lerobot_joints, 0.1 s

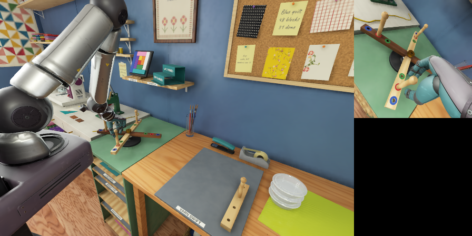R joints 26 47 35 132 29 -37 -42, 454 52 904, 3 0 -100, 100 4 3, 30, tips 15 25 124, 24 70 125, 6 69 125, -10 42 61, -21 40 56. Torso joints 769. Base. Camera -187 -437 1328, 89 22 -40, 25 -97 2
{"j1.pos": 26.1, "j2.pos": 46.5, "j3.pos": 34.7, "j4.pos": 131.7, "j5.pos": 29.1, "j6.pos": -36.9, "j7.pos": -42.0, "grip.pos": 31, "thumb_x.pos": 14.9, "thumb_y.pos": 24.9, "thumb_z.pos": 124.3, "index_x.pos": 24.1, "index_y.pos": 70.2, "index_z.pos": 125.2, "middle_x.pos": 5.8, "middle_y.pos": 69.4, "middle_z.pos": 125.1, "ring_x.pos": -9.8, "ring_y.pos": 41.8, "ring_z.pos": 61.2, "little_x.pos": -21.3, "little_y.pos": 39.9, "little_z.pos": 55.8, "t1.pos": 768.9, "forward.pos": 0.0, "left.pos": 0.0, "turn_left.pos": 0.0}

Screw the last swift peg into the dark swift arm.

{"j1.pos": 26.1, "j2.pos": 46.3, "j3.pos": 34.8, "j4.pos": 131.8, "j5.pos": 29.3, "j6.pos": -36.7, "j7.pos": -42.0, "grip.pos": 31, "thumb_x.pos": 15.2, "thumb_y.pos": 24.8, "thumb_z.pos": 124.7, "index_x.pos": 24.0, "index_y.pos": 70.4, "index_z.pos": 125.2, "middle_x.pos": 5.7, "middle_y.pos": 69.6, "middle_z.pos": 125.6, "ring_x.pos": -9.9, "ring_y.pos": 41.6, "ring_z.pos": 62.8, "little_x.pos": -21.3, "little_y.pos": 39.9, "little_z.pos": 57.3, "t1.pos": 768.9, "forward.pos": -0.1, "left.pos": 0.1, "turn_left.pos": 0.0}
